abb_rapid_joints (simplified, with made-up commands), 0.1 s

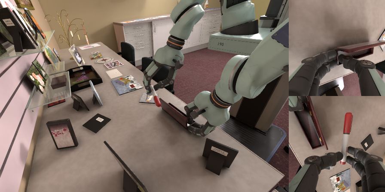R joints -41 59 -41 108 -12 14 43, 641 -174 138, 31 -21 -93, 86 -35 37, 9, tips 0 6 168, 15 37 181, -15 37 181. L joints 2 67 10 91 -17 29 90, 603 -4 27, -4 -42 -91, -8 -90 42, 1, tips 0 14 176, 15 -10 178, -15 -9 178. Torso joints 540. Camera 947 214 434, -43 -71 -56, -81 57 -9
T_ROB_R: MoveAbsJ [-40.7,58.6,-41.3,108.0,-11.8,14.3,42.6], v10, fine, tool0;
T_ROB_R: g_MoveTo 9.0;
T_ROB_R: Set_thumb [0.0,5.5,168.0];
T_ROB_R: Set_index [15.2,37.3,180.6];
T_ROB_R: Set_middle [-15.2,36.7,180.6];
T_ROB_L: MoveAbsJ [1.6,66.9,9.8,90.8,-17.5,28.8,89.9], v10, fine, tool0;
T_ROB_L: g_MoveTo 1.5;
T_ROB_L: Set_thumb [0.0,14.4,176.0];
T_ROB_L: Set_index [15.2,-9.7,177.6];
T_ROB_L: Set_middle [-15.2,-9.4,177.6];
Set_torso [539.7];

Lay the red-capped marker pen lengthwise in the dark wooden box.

T_ROB_R: MoveAbsJ [-46.3,57.8,-43.3,117.6,-12.4,5.8,43.0], v400, fine, tool0;
T_ROB_R: g_MoveTo 0.0;
T_ROB_R: Set_thumb [0.0,10.2,165.8];
T_ROB_R: Set_index [15.2,29.5,179.4];
T_ROB_R: Set_middle [-15.2,29.0,179.4];
T_ROB_L: MoveAbsJ [1.6,67.0,9.8,90.8,-17.5,28.8,89.9], v10, fine, tool0;
T_ROB_L: g_MoveTo 0.0;
T_ROB_L: Set_thumb [0.0,1.9,170.7];
T_ROB_L: Set_index [15.2,-1.2,174.4];
T_ROB_L: Set_middle [-15.2,-1.0,174.3];
